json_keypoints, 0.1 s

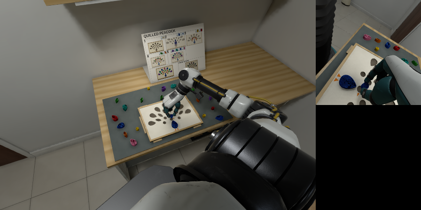R 326 -385 58, -15 6 -99, 35 94 0, 4, tips 15 32 124, 16 59 126, 7 44 68, -10 41 61, -21 40 55. Base. Head -40 52. Camera 55 -55 700, 45 -40 -80, -65 -76 1
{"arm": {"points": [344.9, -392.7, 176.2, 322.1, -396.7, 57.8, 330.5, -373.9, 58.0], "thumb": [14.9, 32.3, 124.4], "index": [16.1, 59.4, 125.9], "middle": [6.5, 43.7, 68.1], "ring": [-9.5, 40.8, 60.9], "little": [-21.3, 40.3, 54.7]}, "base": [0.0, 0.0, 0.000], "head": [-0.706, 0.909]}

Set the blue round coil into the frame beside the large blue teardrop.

{"arm": {"points": [342.6, -394.9, 162.3, 319.9, -397.1, 44.0, 326.6, -378.3, 44.1], "thumb": [15.6, 36.2, 123.5], "index": [15.7, 55.3, 124.1], "middle": [6.5, 43.6, 68.6], "ring": [-9.7, 40.5, 61.1], "little": [-21.0, 40.3, 54.6]}}
